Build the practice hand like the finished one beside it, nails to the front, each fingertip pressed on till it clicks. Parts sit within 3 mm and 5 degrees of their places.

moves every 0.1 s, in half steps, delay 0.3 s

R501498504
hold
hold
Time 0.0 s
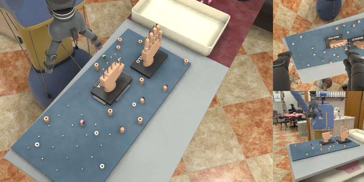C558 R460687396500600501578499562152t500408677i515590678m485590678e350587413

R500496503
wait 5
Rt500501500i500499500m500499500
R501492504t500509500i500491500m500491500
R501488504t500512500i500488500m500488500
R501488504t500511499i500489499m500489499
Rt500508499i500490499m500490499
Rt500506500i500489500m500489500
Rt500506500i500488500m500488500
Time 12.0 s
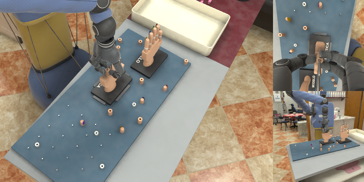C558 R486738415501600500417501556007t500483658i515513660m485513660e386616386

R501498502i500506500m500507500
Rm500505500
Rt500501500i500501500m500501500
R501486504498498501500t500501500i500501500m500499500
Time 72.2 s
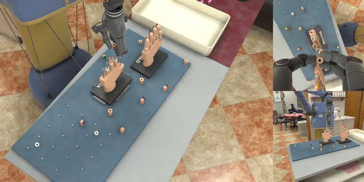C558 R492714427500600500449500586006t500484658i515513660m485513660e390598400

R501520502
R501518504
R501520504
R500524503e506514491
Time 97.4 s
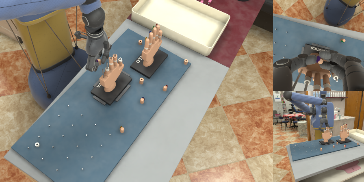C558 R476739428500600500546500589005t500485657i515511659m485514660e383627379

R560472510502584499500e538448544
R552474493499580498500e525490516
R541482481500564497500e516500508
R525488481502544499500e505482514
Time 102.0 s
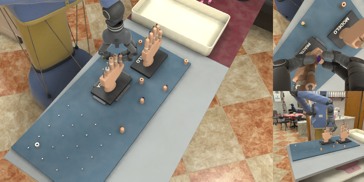C558 R496739434507600498600493506020t500478657i515520659m485521659e399616390

R502456506500498500500m500498500e488476511
R503446510501496502500e491470517
R511440517500480503500e499468521
R520438520500454503500e508464527
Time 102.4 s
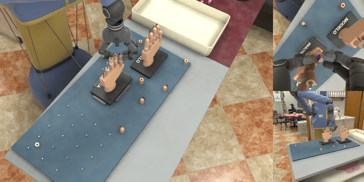C558 R496736434507600498600493506022t500477658i515522660m485522660e398615390

R529446515500434503500e512466529
R531462504500424503500e517474525
R530482493500422503500e519482521
R526500488498420501500e521488517
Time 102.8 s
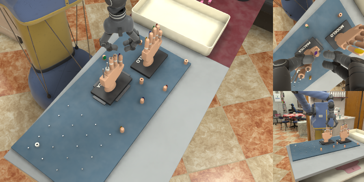C558 R499724436507600500597494523021t500477658i515521660m485521660e397607395

R523516485498418501500e524496515
R521528481498420501500e527500512
R520540477497420500500
R520548477496420501500
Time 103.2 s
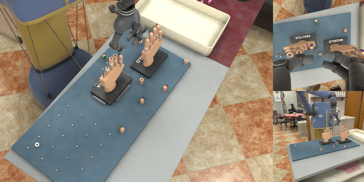C558 R506720435504600503562495578021t500477658i515521660m485521660e402601402

R527558477496420501500e548512514
R537568476497422500500e557518515
R541578478497426500500e563528513
R542586483496432498500e566538510
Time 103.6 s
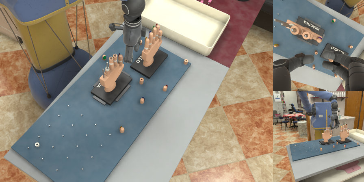C558 R510730429501600503505497600021t500477658i515521660m485521660e411602405

R536584491496442498500e562540508
R527578502496454498500e552538506
R517564509496466498500e541534501
R511546514498480497500e527528499
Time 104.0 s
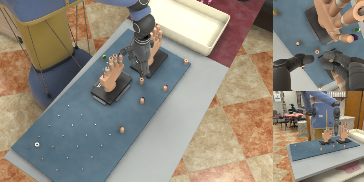C558 R518745425499600502458497591021t500477658i515521660m485521660e421607408

R506524511
R500508507
hold
hold
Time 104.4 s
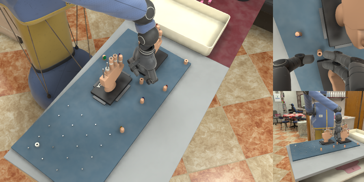C558 R523760425499600501435499576021t500477658i515521660m485521660e430613409

R501500504
R501510504e508518491
R500522503498498501500e508534481
R500530503e507548472
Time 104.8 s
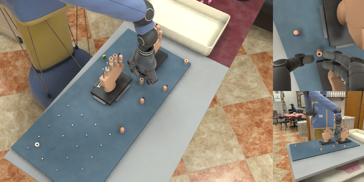C558 R523761426500600500435500576021t500477658i515521660m485521660e431614409

R498534501
R498528501
R500518503t500503500i500496500m500496500
R501508504t500504500i500495500m500495500
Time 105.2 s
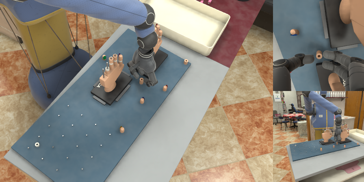C558 R523767426500600500434500575021t500477658i515521660m485521660e432620406

R500502503t500504500i500495500m500495500
R500500503t500504500i500495500m500495500
Rt500503500i500495500m500495500
Rt500504500i500495500m500495500
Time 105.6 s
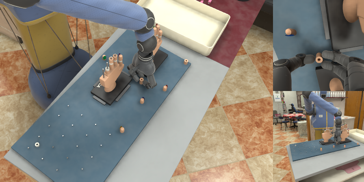C558 R522771426500600500434500575014t500481659i515517660m485517660e433624404

Rt500499500i500495500m500498500
Ri500495500m500500499
Rt500501499i500499499m500499499
R501496502t500504498i500500499m500498499
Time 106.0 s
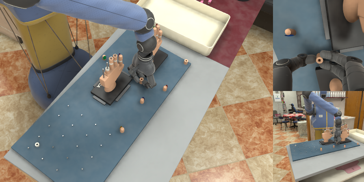C558 R522771426500600500434500576007t500483659i515512660m485513661e433624404

R501482502
R502464499i500499499
R502440489500498500500
R503422480500496500500m500497499e476458511
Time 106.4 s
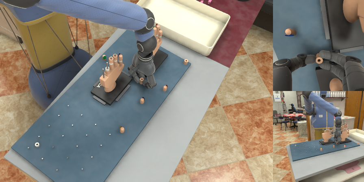C558 R523770426500600500434500576006t500483658i515511660m485513660e433624404

R497410477500492500500e471448515
R487408477500490500500e465448514
R479408476500488500500e458448512
R472410476498486501500e454448512
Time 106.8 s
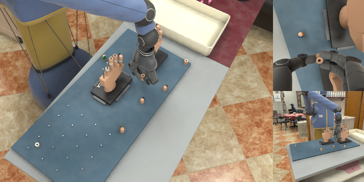C558 R523757422500600500433500574006t500484658i515511660m485513660e429616406

R464410479498482501500e450448513
R455414481501480502500e444448512
R443420485501478502500i500498499
R434426490498476501500t500503499m500497499
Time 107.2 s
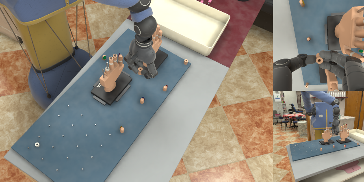C558 R518737417501600499426501567006t500484658i515511660m485513660e418604409

R426438496498478501500
R421446502501482502500
R420458508501484502500
R427470513500486503500e430498481
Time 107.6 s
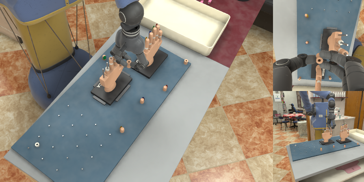C558 R505720413501600499415501553006t500484658i515511660m485513660e403591411

R443482514500490503500m500496498e449510476
R464490512
R483494511500498503500t500502499m500497498
Rm500497499
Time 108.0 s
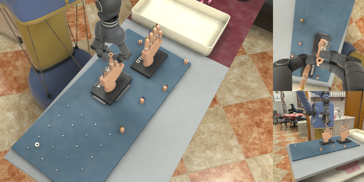C558 R488712415501600500410501543005t500484658i515511660m485513660e384586409

hold
Rt500502500
R500500500501498502500
R503508500504492502500
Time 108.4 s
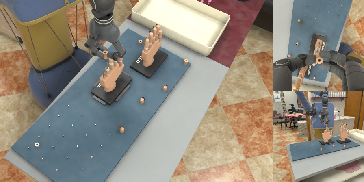C558 R485712416500600499409500541006t500484658i515511660m485513660e380586408

R506520501504484502500
R507526500504484502500
R506526501503488500500
R502522503502492499500
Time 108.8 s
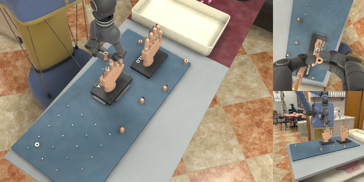C558 R485714415499600502406498535006t500483659i515511660m485513661e382587407

R501518504
R499518506
R501522504
R501524502
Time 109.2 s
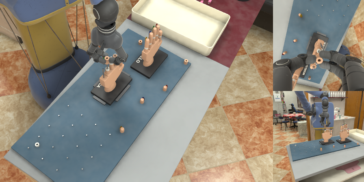C558 R486720415498600503404498529006t500483659i515511660m485513661e384590405

R500522503t500502499i500499500m500498499e511510494
R500512503t500501500m500499500e509504498
R501502504t500499500i500501500m500501500e505506496
R500500503t500498500i500502500m500502500
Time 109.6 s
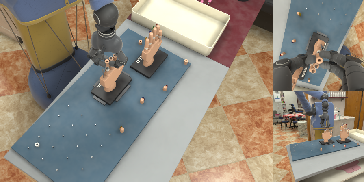C558 R486724415498600503404497530006t500483659i515511660m485513661e385592403

Rt500496500i500504500m500503500
Rt500495500i500505500m500505500
Rt500495500i500510500m500507500
Rt500498499i500510500m500505499
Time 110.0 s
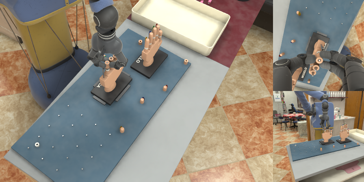C558 R486726415499600503404498529010t500481659i515512660m485515661e386593403

Ri500509500
Rt500501499i500501500m500500499
R501486504498500501500t500499500i500500501m500502500
R501472504i500499500
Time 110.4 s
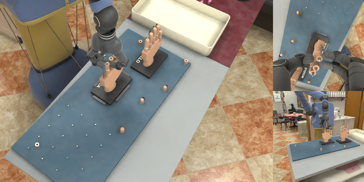C558 R486726415499600503404498529021t500477659i515522660m485521660e386593403

R507458500498506501500
R517450489498518501500
R536462475498536501500
R558484464499554498500e541520494
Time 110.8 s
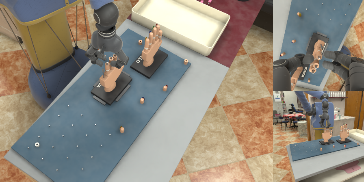C558 R486722415498600503405497530023t500477659i515523660m485522660e385591404

R569514462499568498500e555538483
R570540467499572498500e563554474
R563562474497572500500
R555576483497568500500
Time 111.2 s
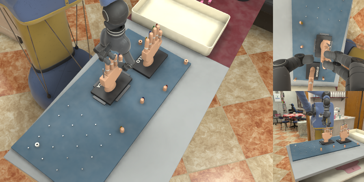C558 R495716408499600502419498559024t500476659i515523660m485523660e390591405

R547582492497562500500
R541586494499562498500e551576468
R539588495498560497500
R538590496496558498500
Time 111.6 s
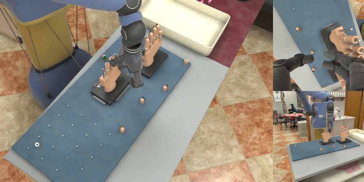C558 R510733402499600502466498594024t500476659i515523660m485523660e407608398

R534584499497554500500
R532576499499548498500
R524558499499538498500e530554490
R516538501499526498500
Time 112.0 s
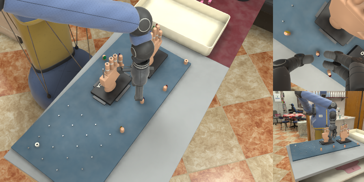C558 R518753401499600501509499600024t500476659i515523660m485523660e417625393

R510518503499514498500
hold
hold
R500498503
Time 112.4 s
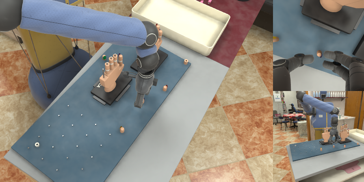C558 R522763400500600501530499596024t500476659i515523660m485523660e421632392

R500510503
R501522502
R501532502497500500500
R501534504
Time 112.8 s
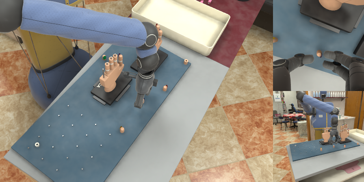C558 R522764400500600501531499595024t500476659i515523660m485523660e422634391

R501526504
R500518503t500504500i500496500m500496500
R500510503t500505500i500495500m500495500
R500504503i500495500m500495500
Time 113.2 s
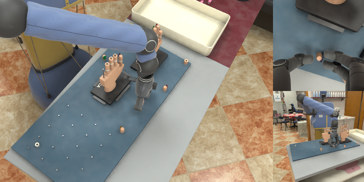C558 R522770401500600500531500595024t500476659i515523660m485523660e423637391

Rt500503500i500495500m500495500
Rt500503500i500495500m500495500
Rt500503500i500495500m500495500
Rt500501500i500495500m500498500
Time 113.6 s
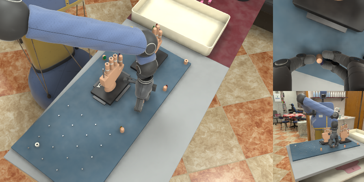C558 R522773400500600500531500595014t500481659i515518660m485518660e424639390

Rt500498500i500495500m500500499
Rt500500499i500500499m500498499
R500494503t500503498i500500499m500497499
R500480503t500506497i500498498m500495498
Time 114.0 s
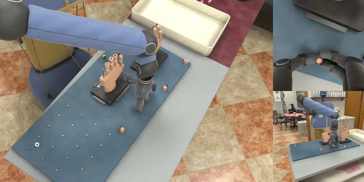C558 R522773400500600500531500595009t500482659i515512661m485515661e424639390

R498462504500496500500t500507497i500496498m500494498e498478507
R489440506500486500500i500495498m500494497e487460510
R482420509500472500500t500506497m500494497e477446513
R474408512501460502500t500507497i500495498m500493497e469436516
